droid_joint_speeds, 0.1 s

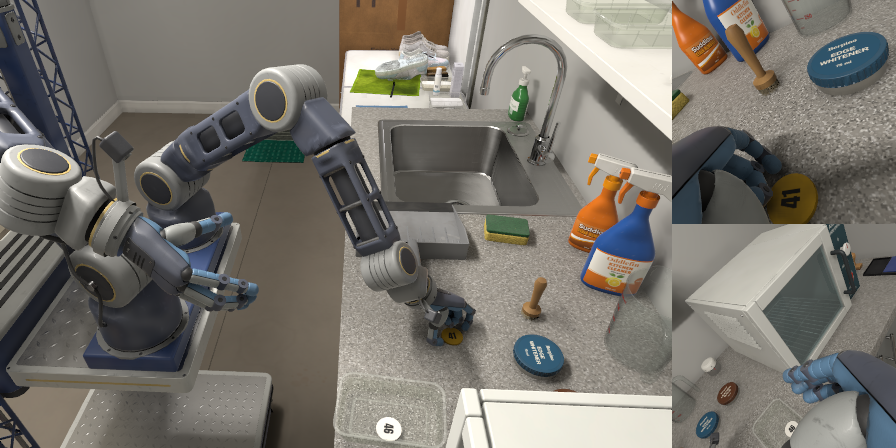R joints 19 -36 -31 140 45 34 19, 450 -296 343, 79 52 -32, 41 -84 -37, 81, tips 13 -10 103, 18 89 104, 3 90 105, -11 90 102. L joints -19 47 17 96 92 -36 -36, 773 -122 1, 19 -27 -94, -81 -58 0, 33, tips 13 -8 92, 13 -70 93, 5 -37 62, -8 -33 55. Torso joints 551. Camera 587 -703 702, -4 79 -61, 100 5 0

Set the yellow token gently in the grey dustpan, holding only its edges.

[0.00, 0.00, 0.00, 0.00, 0.00, 0.00, 0.00, 0.00, 0.000, 0.000, 0.000, 0.000, 0.000, 0.000, 0.000, 0.000, 0.000, 0.000, 0.000, 0.000, -0.01, 0.01, -0.02, 0.03, -0.05, 0.01, 0.07, 0.59, 0.000, 0.000, 0.000, 0.000, 0.000, 0.000, 0.000, 0.000, 0.000, 0.000, 0.000, 0.000, 0.000]
